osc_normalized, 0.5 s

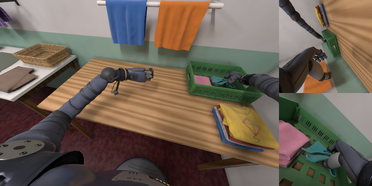R 791 -474 52, 31 1 -95, 95 3 31, 10, tips 15 32 126, 21 56 127, 4 57 126, -12 56 121, -27 57 109. L 586 98 176, 93 -22 -31, 23 97 0, 52, tips 15 -13 124, 21 -80 125, 4 -81 125, -12 -81 122, -28 -83 109. Base. Head 14 48. Camera 127 19 518, 65 16 -74, 24 -97 0

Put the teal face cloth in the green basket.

[-0.028, -0.007, 0.000, -0.002, 0.098, -0.032, 0.46, -0.001, -0.060, -0.010, -0.003, 0.073, -0.011, 0.000, 0.081, -0.003, 0.000, 0.060, 0.000, -0.001, 0.067, 0.000, 0.000, 0.000, 0.000, 0.000, 0.000, 0.000, -0.10, 0.000, 0.000, 0.000, 0.000, 0.000, 0.000, 0.000, 0.000, 0.000, 0.000, 0.000, 0.000, 0.000, 0.000, 0.000, 0.000, 0.000, 0.000, 0.000, 0.000]
